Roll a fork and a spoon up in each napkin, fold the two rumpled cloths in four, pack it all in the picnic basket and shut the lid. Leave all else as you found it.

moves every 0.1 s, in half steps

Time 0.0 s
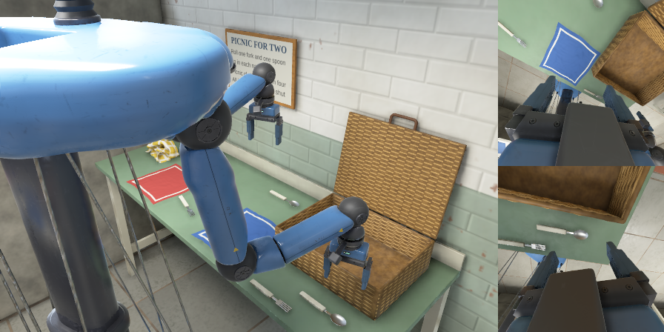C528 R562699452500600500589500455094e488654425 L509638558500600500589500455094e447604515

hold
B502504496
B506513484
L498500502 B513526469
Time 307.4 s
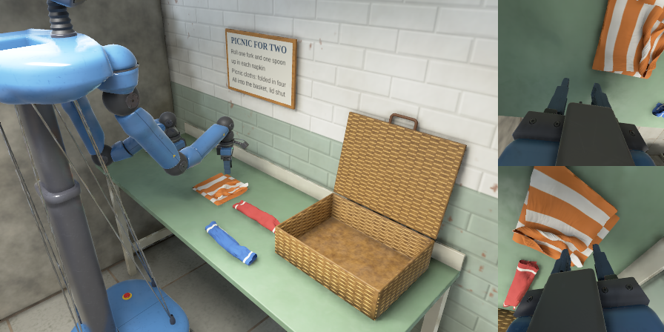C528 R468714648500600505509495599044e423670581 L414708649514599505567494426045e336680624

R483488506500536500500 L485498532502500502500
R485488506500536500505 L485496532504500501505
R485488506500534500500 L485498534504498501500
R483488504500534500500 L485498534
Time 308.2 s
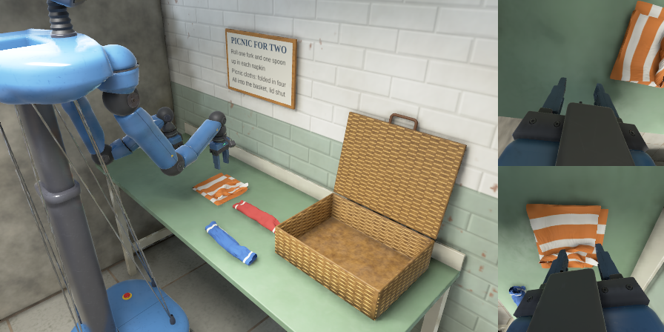C528 R461709651502600504560495580057e419670582 L408707664512599508568497426055e334680627

R483488504500536500500 L485496534504500501500
R483488504500536500500 L485496532504500501505
R483488506500534500500 L485498530
R483490508500534500505 L487498530502498502500
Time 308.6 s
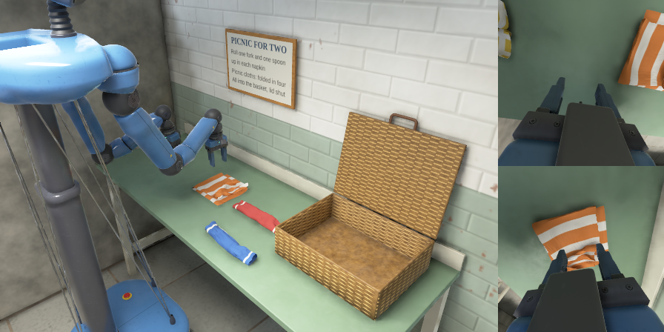C528 R457707652504600504580495560062e418670583 L404706671512599510568499426060e334680628

R482492510502536500500 L489496531
R480494509502536500503 L490496529502500500506
R476496511502534502500 L490498525
R476496511504534503503 L493498523500498500503
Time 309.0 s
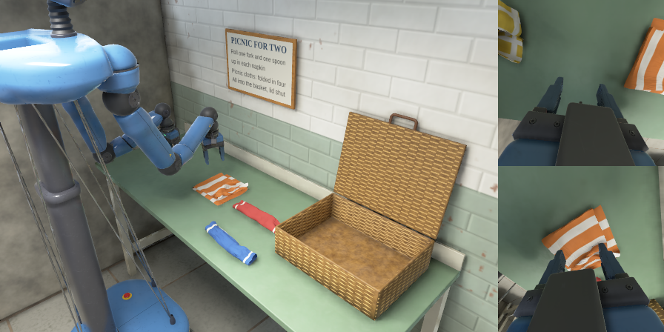C528 R452706654504600504593495536068e416670583 L402706677511599511568500427069e335680630

R476496513504534501500 L495498523
R476498513504534501503 L495496523500498502503
R478498513504536503500 L495496523
R478498513502536502503 L493498523500498500503
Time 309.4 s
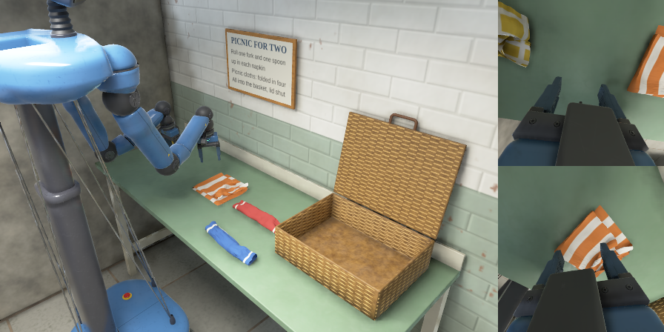C528 R447705657504600506599495509074e414671584 L401705682510599510569500428075e336679632

R478496513502534500500 L493498523
R476496513504534501503 L495496523500498500503
R474498512504534503500 L495496523
R476498513504536503504 L493496523500500500503
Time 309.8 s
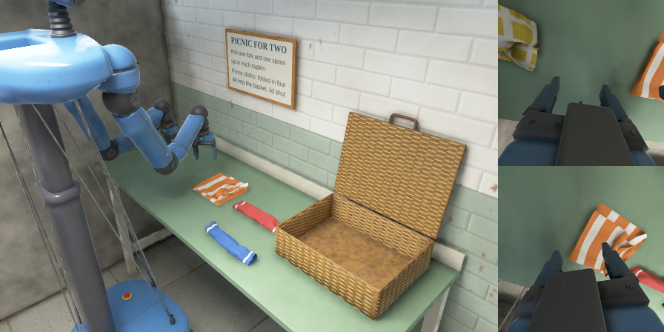C528 R442705660505600506599496486077e412671585 L400705687511599510570500429078e337679635

R478496513502536500500 L493498523500498502500
R478496513502534500503 L495498523500498502503
R476498513504534503500 L495496523
R476498511504536503503 L493496523500498500503
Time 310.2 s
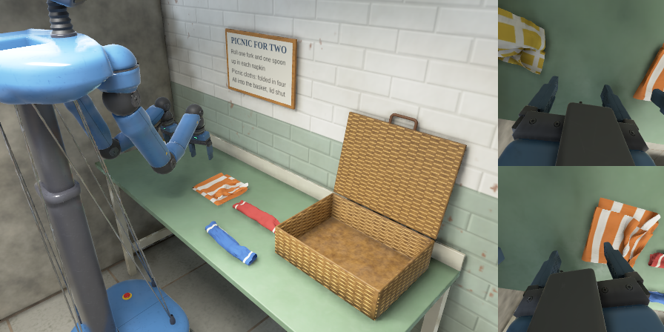C528 R437704663506600507590498456087e410670586 L398704693510599510571500429087e339678637

R476498511502536500500 L493498521
R476496513502534500500 L495498521
R480496511502530502500 L495496521
R485498508502524502503 L495496518500498500503
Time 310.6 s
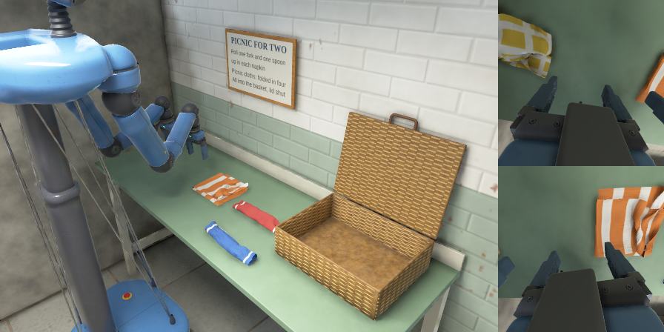C528 R432704665507600507578499437087e408670588 L397703697510599510571500430087e339677640

R489498506502518500500 L496498512
R493498503502512500500 L499500506
R496498501 L500500502
hold
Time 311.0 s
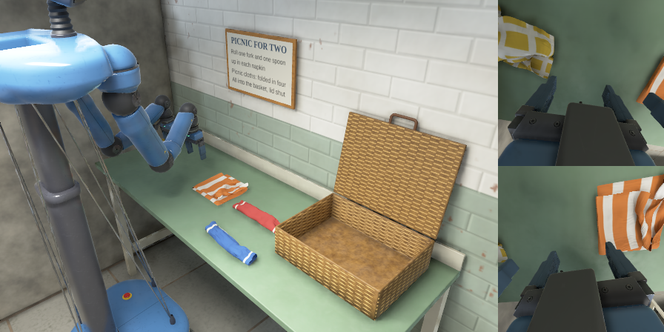C528 R431703666507599507571500430090e407670588 L396703699509599510572500430090e340677641

L500498500
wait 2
B500505499
B499513498
B498522498
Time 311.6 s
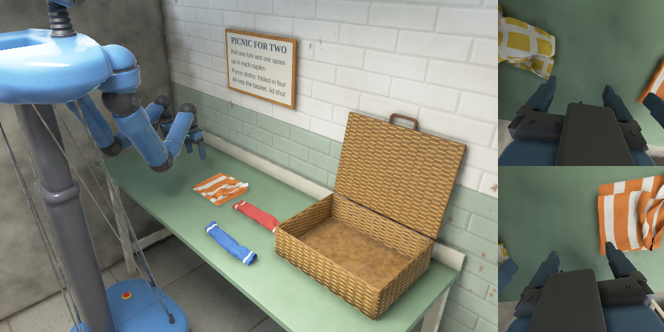C528 R430703667507599508571500430090e406670589 L396703700509599510572501430090e338677642

B498530497
B498538496
B497544495
B497548494
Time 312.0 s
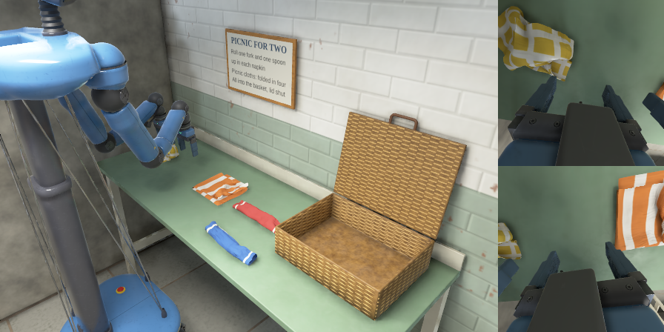C528 R420703675507599507571500429090e394670599 L386703709509599510571500429090e327677653

B497550493
B496552493
B496553494
B497552494
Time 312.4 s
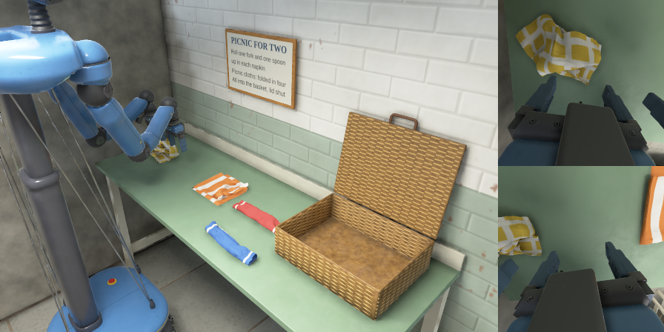C528 R405703689507599507569500428090e377670613 L372703723510599510569500428090e311677669

B497548494
B497544495
B497539496
B498532496
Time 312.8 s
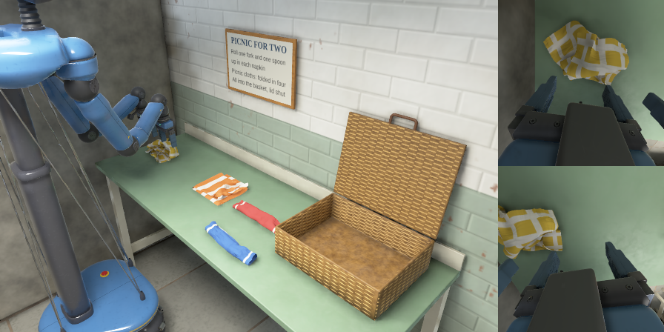C528 R390703702508599507568500427090e362670626 L358703737510599509568500427090e297677682

B498524497
B499515498
B500507499
hold
